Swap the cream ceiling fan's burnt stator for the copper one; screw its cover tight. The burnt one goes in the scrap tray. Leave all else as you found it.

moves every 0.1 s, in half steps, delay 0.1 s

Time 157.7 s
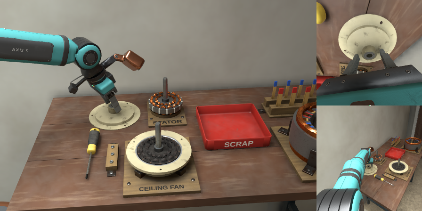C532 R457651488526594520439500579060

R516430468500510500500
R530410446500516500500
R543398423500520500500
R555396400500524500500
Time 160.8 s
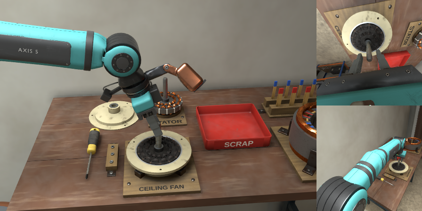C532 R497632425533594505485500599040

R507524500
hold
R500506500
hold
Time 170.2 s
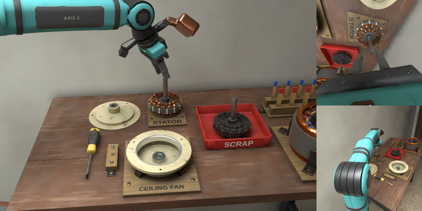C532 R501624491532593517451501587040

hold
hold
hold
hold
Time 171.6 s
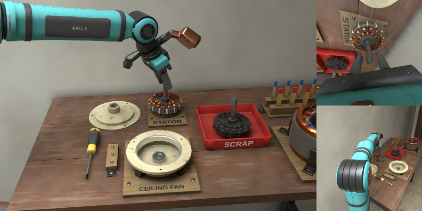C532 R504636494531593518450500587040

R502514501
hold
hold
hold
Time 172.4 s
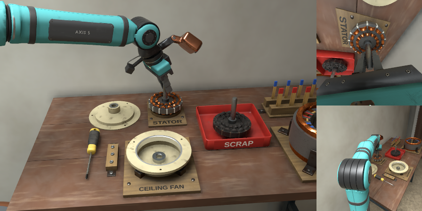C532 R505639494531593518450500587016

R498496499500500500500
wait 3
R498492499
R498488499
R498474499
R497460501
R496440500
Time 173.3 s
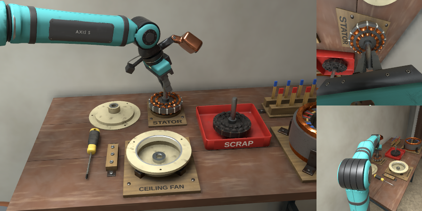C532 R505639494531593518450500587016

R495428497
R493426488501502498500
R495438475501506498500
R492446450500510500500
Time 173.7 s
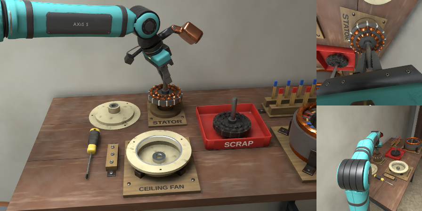C532 R505630494531593518451500587016

R489448424500514500500
R488448393500518500500
R486450367501520498500
R485458350501522498500
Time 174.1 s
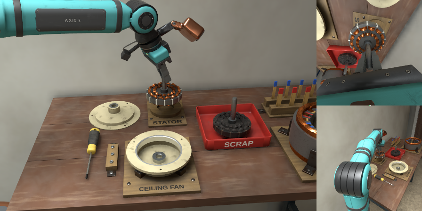C532 R504624482532594515458500591016

R481466338498522499500
R481478333500522500500
R481486331500522500500
R483498334500522500500
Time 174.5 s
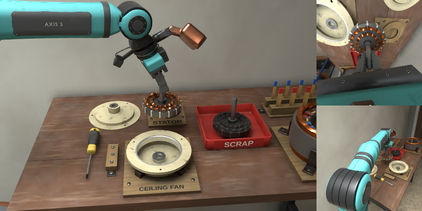C532 R502620458534593511468500595016

R482508343500522500500
R483520363498520499500
R484532388501518498500
R489538421501514498500
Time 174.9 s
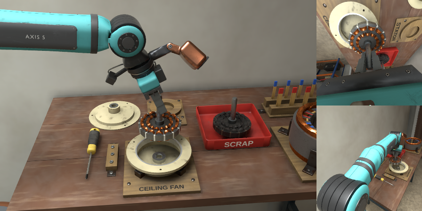C532 R500623434535593507480500598016

R492540450500510500500
R495530475500506500500
R496518488
hold
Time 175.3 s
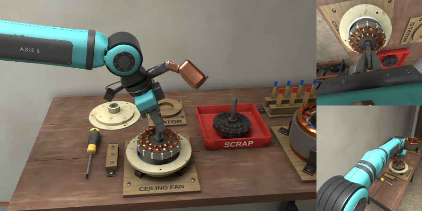C532 R499630426536593506485500599016

hold
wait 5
R496492500
R496494500
R496500500
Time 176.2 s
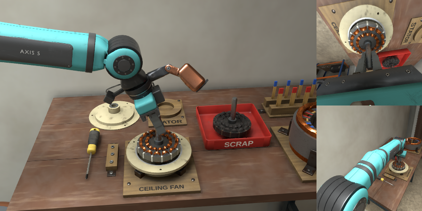C532 R499632426536593506485500599016

R496504500
R496510500
R497512498
R497514498
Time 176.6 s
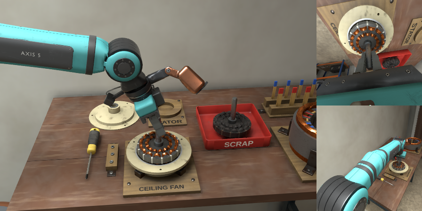C532 R499634426536593506485500599016

R497514498
R496510500
R496504500
R496500500
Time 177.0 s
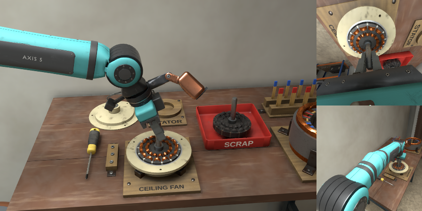C532 R499637426536593506485500599016

hold
hold
R497490498500500500500
hold
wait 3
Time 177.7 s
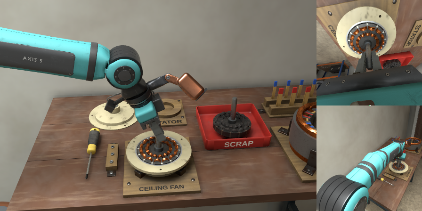C532 R499638426536593506485500599016

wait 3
R496488500500500500524
R498496499
hold
hold
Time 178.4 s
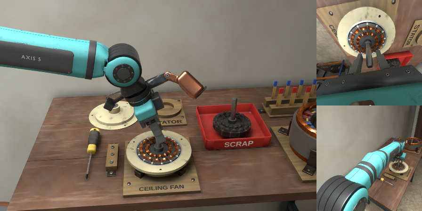C532 R499637426537593506485500599040

R498504499
R496498500
R494496498
R489482498
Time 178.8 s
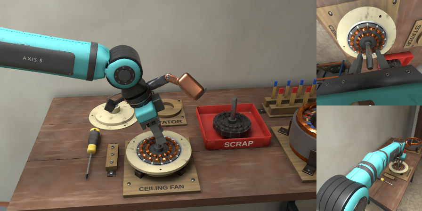C532 R499638426536593506485500599040

R485466497
R476446496
R472430496
R472428499
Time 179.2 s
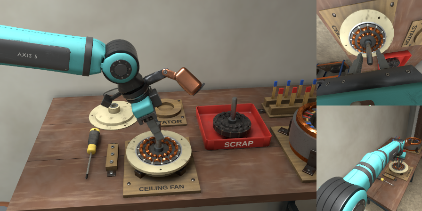C532 R497633425536593506485500599040

R475438505500498500520
R474446521499494502500
R468444542499490502500
R451438568499484502500
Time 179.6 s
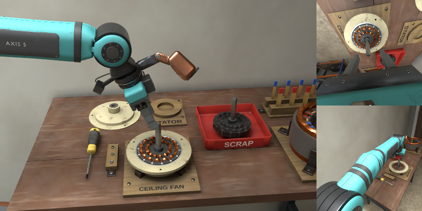C532 R493623427536593506484500599060

R435434594499478502500
R421446616501472503500
R412464629500470504500
R407486637501468503500
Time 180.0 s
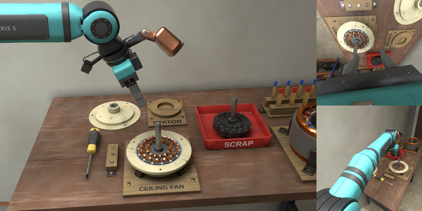C532 R483614441534594509472501596060

R406504639501468503500
R407526637501466503500
R408544636501468503500
R413566627502468501500
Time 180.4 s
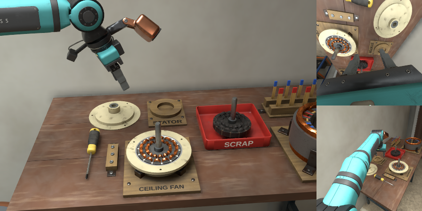C532 R469615462531594514456501590060

R420586617502472501500
R433596597502476501500
R446598577502482501500
R462584552502488501500
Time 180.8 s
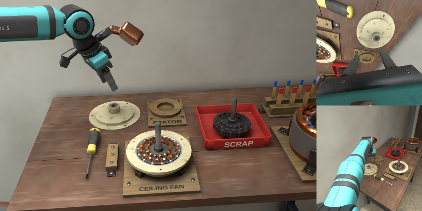C532 R457628480528594518443501582060

R475566531502492501500
R486540515
hold
hold
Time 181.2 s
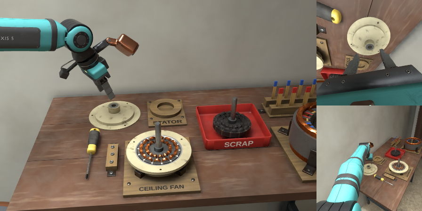C532 R454638486527594520440500580060

hold
R498498499
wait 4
R498498499
hold
hold
R501508503
R504518505
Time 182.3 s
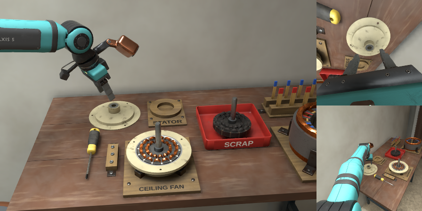C532 R454639486527594520440500580060

R509540508
R514558511
R517568514
R517568514
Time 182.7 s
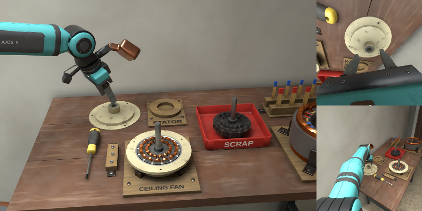C532 R455644487527594520440500580060

R514556511
R509540508
R505524503
R502512501501500498460
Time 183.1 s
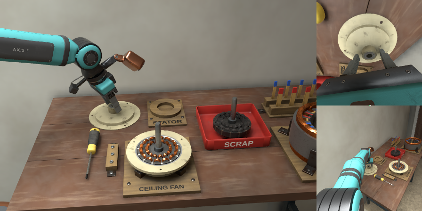C532 R458654489527594520440500580060

R500502500501500498460
R498500499500500500460
R498498499500500500460
hold
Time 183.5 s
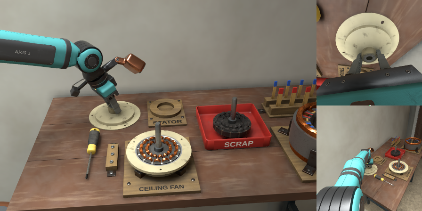C532 R458655489527594520440500580041

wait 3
R498494499
R498490499
R498480499
R498470499
R499462497
R503454492500502500500
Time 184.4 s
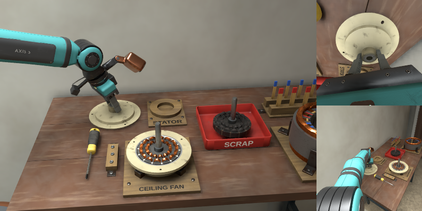C532 R458654489527594520440500580041

R509436482500506500500
R516416468500510500500
R529396447500516500500
R540386426500518500500
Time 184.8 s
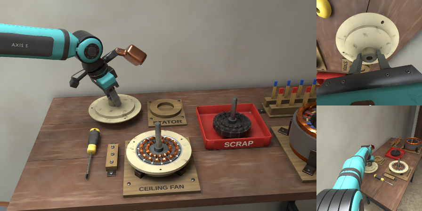C532 R460645487527594519441500581041

R553388406500522500500
R561396394500522500500
R567408384500524500500
R572420377498524499500
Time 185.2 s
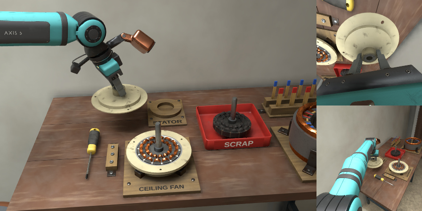C532 R467629475528594517450499587041

R574432374498524499500
R576442371498524499500
R578452367498526499500
R580462361498528499500
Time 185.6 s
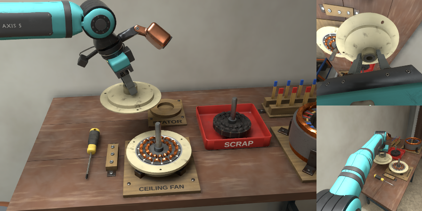C532 R479618456530594513462499592041

R579478363499528497500
R573492371499528497500
R560510396498526496500
R543526423497520498500
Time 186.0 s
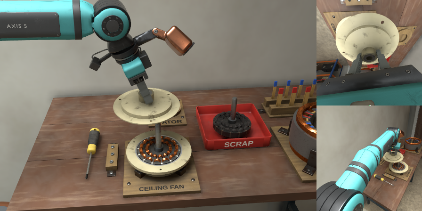C532 R492613435532594509476499597041

R525538454498514499500
R511540476
R503534492
R499524497
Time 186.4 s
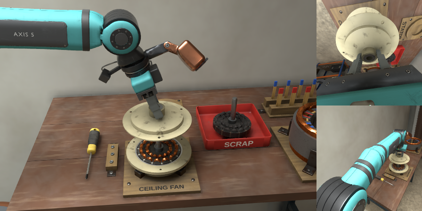C532 R497618426533594505485500599041

hold
hold
hold
hold
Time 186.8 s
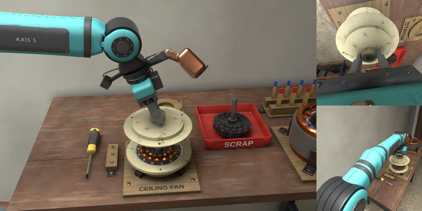C532 R498622426533594505485500599041

R498498499
R498500499
R498502499
R498504499
R497506498
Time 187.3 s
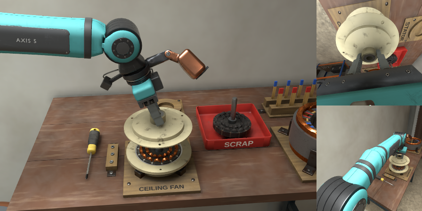C532 R498623425533594505485500599041

R497510498
R496510500
R497512501
R497512501
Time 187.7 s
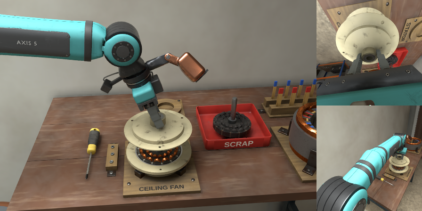C532 R498625425533594505485500599041

R498512499
R498512499
hold
hold
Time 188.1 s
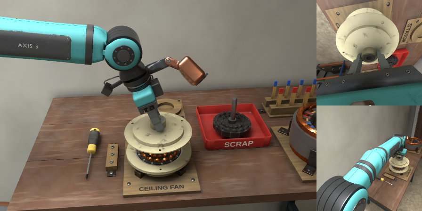C532 R498627425533594505485500599041

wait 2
R497502498
R497508498
R497522498
R497532501
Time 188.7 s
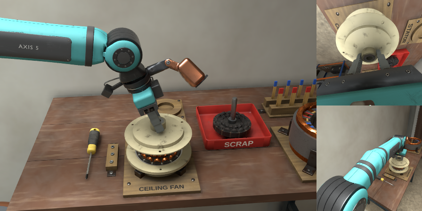C532 R498628425533594505485500599041

R497542501
R497546501
R498544499
R497538498
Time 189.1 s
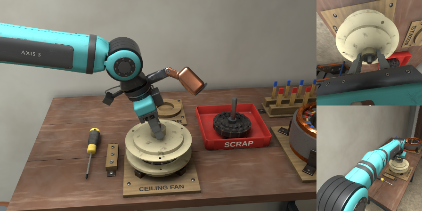C532 R498634426533594505485500599041

R497532498
R497524498
R498516499
R498512499
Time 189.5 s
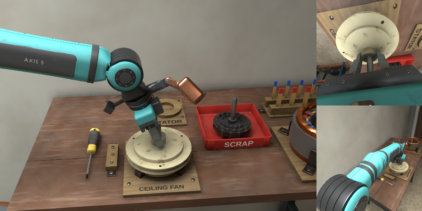C532 R498641425533594505485500599041

hold
R496502500
hold
hold
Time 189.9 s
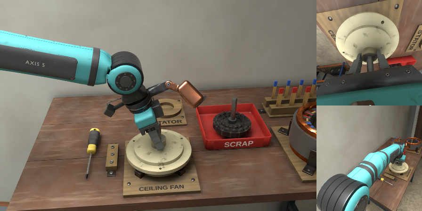C532 R498642425533594505485500599041

R498496499
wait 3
R498498499500500500519
hold
hold
